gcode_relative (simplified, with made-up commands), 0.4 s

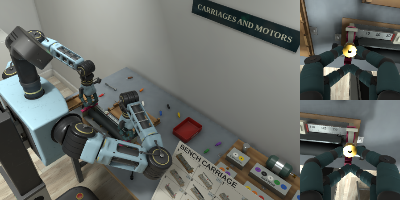R 342 -161 110, -9 -2 -100, 12 -99 1, 16, tips 18 -16 129, 19 17 131, -19 5 126, -19 -4 126. L 340 156 110, -8 0 -100, 11 -99 -1, 16, tips 19 16 130, 19 -17 131, -19 -5 126, -19 4 126. Base. Camera -158 -775 1039, 54 52 -66, 71 -71 3

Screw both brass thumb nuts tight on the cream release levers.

T1 G91 G1 X0.5 Y3.3 Z0.8 A0.4 B0.2 C-9.8 S1.8
T2 G91 G1 X2.5 Y8.6 Z0.2 A0.0 B0.4 C-29.8 S1.9
